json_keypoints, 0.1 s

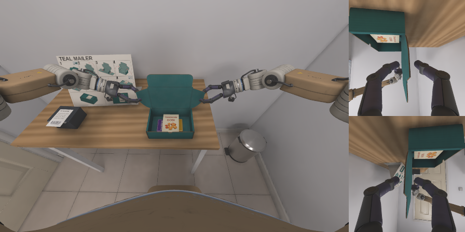R 536 -140 1032, 13 86 -50, -99 15 0, 33, tips 0 -25 146, 0 25 147. L 537 180 1033, 13 -86 -50, 99 15 0, 33, tips 0 25 146, 0 -25 146. Base. Head 0 52. Camera 95 0 1433, 62 0 -79, 0 -100 0
{"right": {"points": [520.2, -243.3, 1091.5, 562.2, -144.5, 1031.8, 509.6, -136.3, 1032.0], "thumb": [0.0, -24.8, 145.9], "index": [0.0, 25.0, 146.6]}, "left": {"points": [521.6, 282.8, 1092.2, 563.4, 183.8, 1032.6, 511.3, 176.0, 1032.5], "thumb": [0.0, 24.7, 145.9], "index": [0.0, -24.6, 146.4]}, "base": [0.0, 0.0, 0.000], "head": [0.000, 0.902]}

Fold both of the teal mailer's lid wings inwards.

{"right": {"points": [520.2, -243.4, 1091.5, 557.8, -143.8, 1031.8, 514.1, -137.0, 1032.0], "thumb": [0.0, -19.9, 145.9], "index": [0.0, 20.0, 146.6]}, "left": {"points": [521.9, 282.9, 1092.1, 559.2, 183.3, 1032.5, 515.9, 176.7, 1032.4], "thumb": [0.0, 19.8, 145.9], "index": [0.0, -19.7, 146.4]}, "base": [0.0, -0.1, 0.000]}
